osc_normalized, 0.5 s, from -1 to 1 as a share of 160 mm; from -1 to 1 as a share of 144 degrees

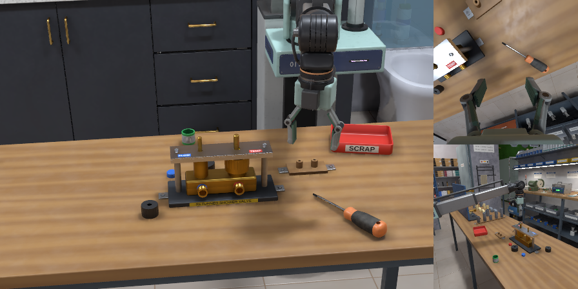R 929 -181 168, 0 0 -100, 45 89 0, 76. Base. Camera 2130 -461 798, -89 6 -46, 8 100 -2

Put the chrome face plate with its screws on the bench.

[-0.388, -0.599, 0.068, -0.002, 0.002, -0.258, -0.58, 0.000, 0.000, 0.000]
